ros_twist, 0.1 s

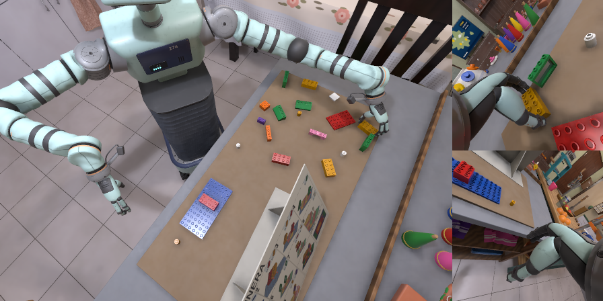R 543 -289 90, 0 0 -100, 100 0 0, 76, tips 12 -5 104, 17 84 105, 4 84 105. L 603 630 32, 1 0 -100, -96 -28 -1, 61, tips 13 -2 104, 18 -76 105, 4 -76 105. Base. Camera 859 -6 819, -43 11 -90, 36 93 -6

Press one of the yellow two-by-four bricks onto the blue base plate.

right_twist: {linear: {x: 0.000, y: 0.000, z: 0.000}, angular: {x: 0.00, y: 0.00, z: 0.00}}
right_gripper: {position: 0.077}
right_thumb: {thumb_x: 0.000, thumb_y: 0.000, thumb_z: 0.000}
right_index: {index_x: 0.000, index_y: 0.000, index_z: 0.000}
right_middle: {middle_x: 0.000, middle_y: 0.000, middle_z: 0.000}
left_twist: {linear: {x: 0.000, y: 0.000, z: 0.000}, angular: {x: 0.00, y: 0.00, z: 0.00}}
left_gripper: {position: 0.043}
left_thumb: {thumb_x: 0.021, thumb_y: -0.167, thumb_z: -0.051}
left_index: {index_x: -0.010, index_y: 0.109, index_z: -0.020}
left_middle: {middle_x: 0.000, middle_y: 0.062, middle_z: -0.010}
cmd_vel: {linear: {x: 0.000, y: 0.000}, angular: {z: 0.00}}
